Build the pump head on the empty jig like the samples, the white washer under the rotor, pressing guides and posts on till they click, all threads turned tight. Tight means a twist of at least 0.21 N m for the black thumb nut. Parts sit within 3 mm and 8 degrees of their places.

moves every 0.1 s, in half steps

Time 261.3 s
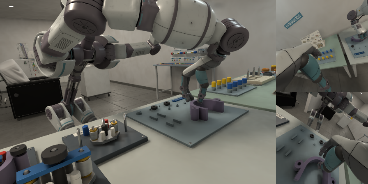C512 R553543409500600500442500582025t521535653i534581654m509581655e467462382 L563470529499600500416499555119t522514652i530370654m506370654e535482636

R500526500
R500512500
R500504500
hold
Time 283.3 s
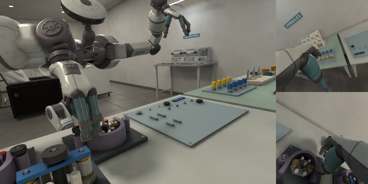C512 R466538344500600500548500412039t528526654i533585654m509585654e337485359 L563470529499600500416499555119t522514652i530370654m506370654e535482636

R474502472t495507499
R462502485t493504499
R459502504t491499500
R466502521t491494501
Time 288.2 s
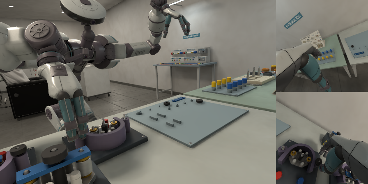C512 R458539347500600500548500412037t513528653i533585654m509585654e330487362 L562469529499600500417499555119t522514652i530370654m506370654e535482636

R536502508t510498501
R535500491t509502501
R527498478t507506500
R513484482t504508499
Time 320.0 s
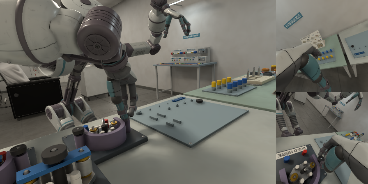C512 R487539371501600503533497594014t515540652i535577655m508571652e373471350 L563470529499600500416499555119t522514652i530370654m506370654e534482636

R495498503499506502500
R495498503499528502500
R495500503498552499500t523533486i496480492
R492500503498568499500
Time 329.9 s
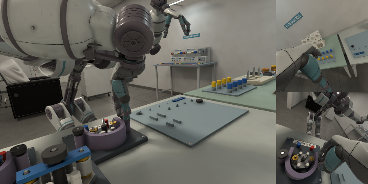C512 R487539371500600502475498597026t521534653i534580655m509580655e390468349 L563470529499600500416499555119t522514652i530370654m506370654e535482636

Rt501504500i500494500m500495500
Rt500506500i500499500m500495500
Rt500502499i499498499m500499499
Rt501514496i499492497m500494497
Rt503526491i498485495m499489494
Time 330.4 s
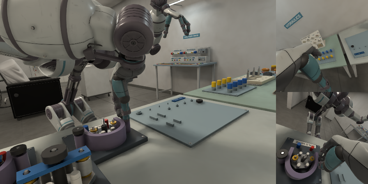C512 R486539371500600502475498597020t521538653i534578655m509578654e390468349 L563470529499600500416499555119t522514652i530370654m506370654e535482636

R500500500500506500500
R500500500500534500500
R499500502500560500500t504525492m500489496e438502501
R499498502501558498500t505528490i497485495m500487495
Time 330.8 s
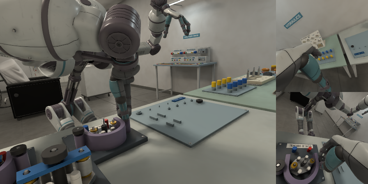C512 R486539371499600502498498600018t516539652i535576654m508577654e383468349 L563470529499600500417499555119t522514652i530370654m506370654e535482636

R500498500501540498500t510532489i496484495m500485494
R503500500500520500500t513533488m499483493
R503498500500508500500t516533487i496485494
hold
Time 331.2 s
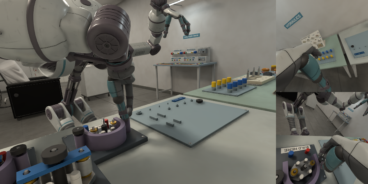C512 R486539371500600502516498599017t513539652i534575654m509578654e378469350 L563470529499600500416499555119t522514652i530370654m506370654e535483636

hold
Rt513525492i498488496m499487495
Rt504509498i499496499m500495498
Rt500499500i499500500m501500500
Ri499500500m500501500
Rt500499500i500501500
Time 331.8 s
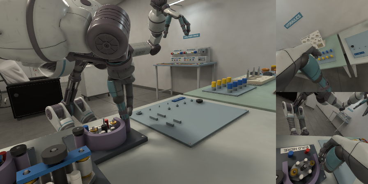C512 R486539371500600503516497599020t513537652i534577655m510579655e378469350 L563470529499600500416499555119t522514652i530370654m506370654e535483636

Rm499501500
Rt500498500i500503500m500503500
Rt500496499i500504499m500504499
hold
Rt502498500m500501500
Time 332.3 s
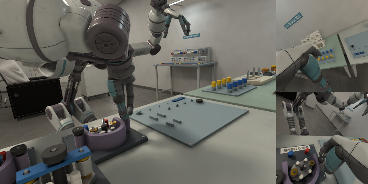C512 R486539371500600502517498599029t512533651i534581654m509584654e378469350 L563470529499600500416499555119t522514652i530370654m506370654e535483636

R500498500t505500501i500501500m500499500
R500480500t507500502
R500460500i499501501
R500456500t504500501
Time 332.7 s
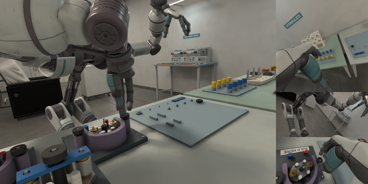C512 R487533371500600502517498599029t519533653i534582654m509582654e377468350 L563470529499600500416499555119t522514652i530370654m506370654e535483636

R499464502
R500480500
hold
hold
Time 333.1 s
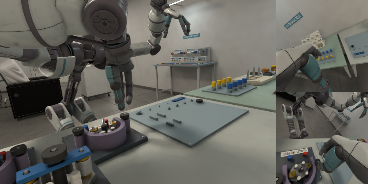C512 R486530371500600502517498599029t521533653i533583655m509582654e377467350 L563470529499600500416499555119t522514652i530370654m506370654e535483636

hold
Rt501500500
Rt501495501i500507502m499496498
Rt500481502i497522503m498481483
Rt500465501i494536501m498475463
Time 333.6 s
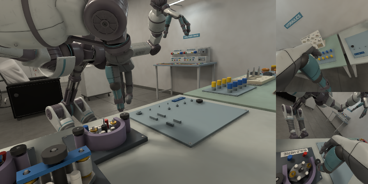C512 R486530371500600502517498599040t521523655i532597658m508570644e377467350 L563470529499600500416499555119t522514652i530370654m506370654e535483636

Rt500460498i490538496m499478450
Rt501470496i491526495m501490458
Rm501497479
Rm501499492
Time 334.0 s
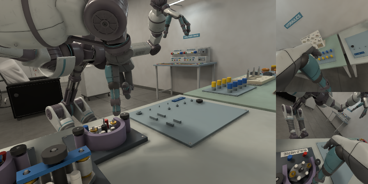C512 R486530371500600502517498599083t522487652i522628653m508554596e377467350 L563470529499600500416499555119t522514652i530370654m506370654e535483636

Rm500500496
hold
hold
R513504519500494500500t499507501i499499500
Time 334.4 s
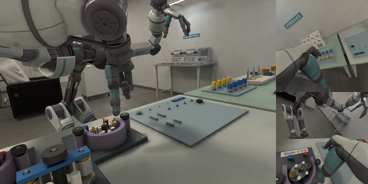C512 R487530372500600502516498599084t522487652i522628653m508554593e377467350 L563470529499600500417499555119t522514652i530370654m506370654e535483636

R530510539500488500500t499510501i499495501
R549514562500482500500t500513501i500493501e567482500
R563518579500478500500t500511501i500493500
R568518589500474500500t500511501i500494499
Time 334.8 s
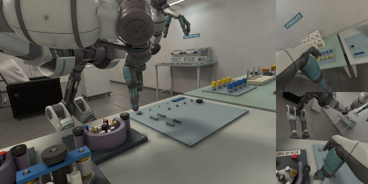C512 R496532384500600502504498600066t522499653i522617656m508554593e391464350 L563469529499600501416499555119t522514652i530370654m506370654e535482636

R568522589500474500500t500511500i500495498
R570520588501474498500t500510499i500494499e610490517
R568520589503474500500t501510492i500493499
R570518590503474500500t502510486i500491496
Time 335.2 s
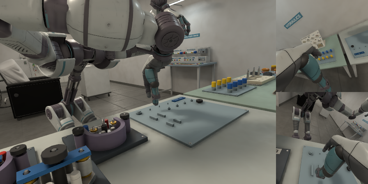C512 R513538406498600503481496598045t522515650i522607654m508554593e415463354 L563470529499600501416499555119t522514652i530370654m506370654e535482636

R570520590501474498500t502510484i500490491
R568520589501474498500t501506487i501490486e612506539
R568520589501474498500t501507492i503491484e611504547
R568520589501474498500t501508496i503491489
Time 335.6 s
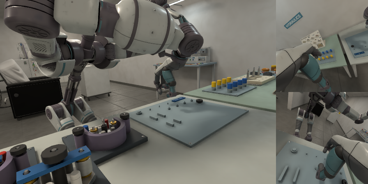C512 R526541423498600504464496593031t524523635i523595640m508554593e440464362 L563470529499600501416499555119t522514652i530370654m506370654e535482636

R568520589500474500500t500505499i502490495
R568520589500474500500t500501500i501496499
R567518588501476498500i500496500
R557518574501478498500i500498500e582512564
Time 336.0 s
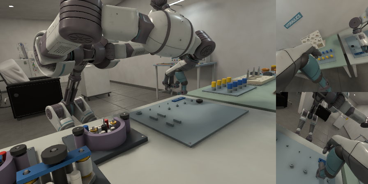C512 R541546443497600504447495585022t524528634i525587635m508554593e463469377 L563470529499600501416499555119t522514652i530370654m506370654e535482636

R545516558501482498500t500502500
R528518538500490497500t500503499i500497499
R514520520498496499500t501512496i502489496m501500497
R506516505500498500500t500502500i500500501m501500500
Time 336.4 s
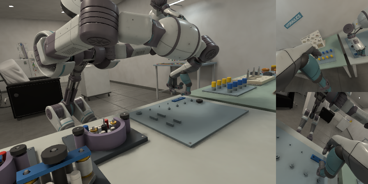C512 R548550452497600504439495579016t525531632i526582634m508554592e473471386 L563470529499600500416499555119t522514652i530370654m506370654e535482636

R502510501t500504499i500497499m500500499
Rt499496502i499506502m500500502
R500502500
hold
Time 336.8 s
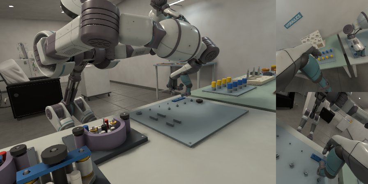C512 R548551452497600504439495579016t524532633i526584635m509554593e474472386 L563470529499600500416499555119t522514652i530370654m506370654e535482636

hold
hold
R500512497
R500524497497502500500
R500524500
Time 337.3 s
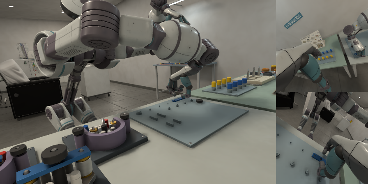C512 R548554452497600503439495579017t524532633i525584635m509554593e474474386 L563470529499600500416499555119t522514652i530370654m506370654e535482636

R500514500
R500508500
hold
hold
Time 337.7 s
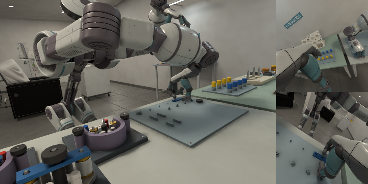C512 R548556452497600503440496580017t524532633i525584635m509554593e474475386 L563470529499600500416499555119t522514652i530370654m506370654e535482636

hold
Rt500503500i500497500
Rt500505500i500495500
hold
Ri500495500
Rt500502500i500495500
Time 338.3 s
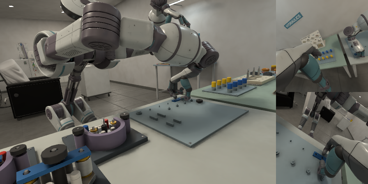C512 R548556452497600503440496580011t524536633i526580635m509554593e474475386 L563470529499600500416499555119t522514652i530370654m506370654e535482636

hold
Rt500502500i500495500
Rt500503500i500495500
hold
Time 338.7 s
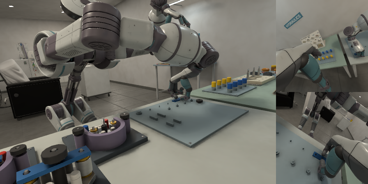C512 R548556452497600503440496580005t524538633i527574635m509554593e474475386 L563470529499600500416499555119t522514652i530370654m506370654e535482636

Rt500499500i500499500
Rt501502498i501498498m500500499
Rt501505497i501495497m500500496
Rt501507497i501494497
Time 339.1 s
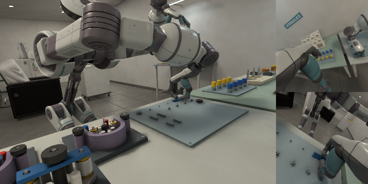C512 R548556452497600503440496580005t524538633i527573635m509554592e474475386 L563470529499600500416499555119t522514652i530370654m506370654e535482636

Rm500500496
R500494500t500508497i501493497m500500496
R500484500m500500496
R495470496t501508497m500500496
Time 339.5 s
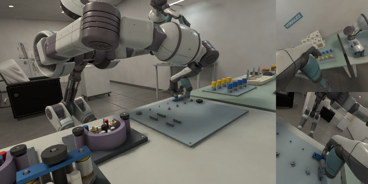C512 R548555452497600503440496580005t524538633i527573635m509554587e474474386 L563470529499600500416499555119t522514652i530370654m506370654e535482636

R489460491
R474462469m500500496
R449472440e444478448
R431480415m500500496e421480436
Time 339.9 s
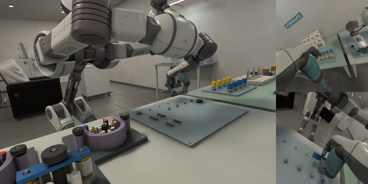C512 R542547445497600503440496580005t524538633i527573635m509554582e467469380 L563470530499600500416499555119t522514652i530370654m506370654e535482636

R422482407e413482435
R420486406502500501500m500501498e407488437
R420486406e407492442
R420486406e404490448
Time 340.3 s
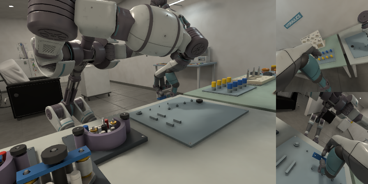C512 R525544424498600504440496580005t524538633i527573635m509555579e447466366 L563470529499600500417499555119t522514652i530370654m506370654e535483636

R421482405
R421484405
R420486406
R420486406e404496469
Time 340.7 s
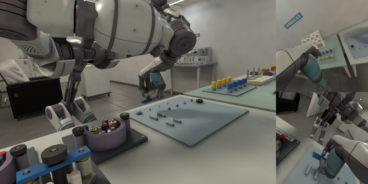C512 R508540404498600504440496580005t524538633i527573635m509555579e425466356 L563470529499600500417499555119t522514652i530370654m506370654e535482636

R421486405e408496475
R421484405e409500479
R420484406e411502483
R422486407e413502487
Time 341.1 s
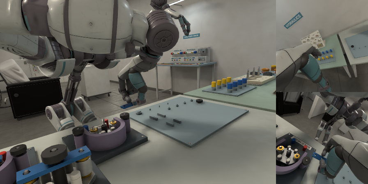C512 R491537384498600504440495580005t524538633i527573635m509555579e405466351 L563470529499600500417499555119t522514652i530370654m506370654e535482636

R424484407499500502500e420504491
R431486418e429510493
R445490433e444508497
R461498453499500502500e466502499
